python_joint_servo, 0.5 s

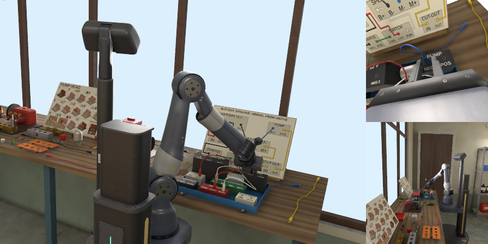R joints 47 17 112 74 35 -105, 453 -233 96, 77 0 -64, 0 -100 0, 25. Torso joints 364. Base. Camera -979 -548 674, 88 40 -26, 43 -90 7
arm.servo_j([0.812, 0.303, 1.954, 1.296, 0.619, -1.827])
arm.gripper.move(0.025)
torso.move(0.364)
base.move(0.000, 0.000, 0.000)

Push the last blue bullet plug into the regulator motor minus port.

arm.servo_j([0.795, 0.216, 1.871, 0.984, 0.574, -1.894])
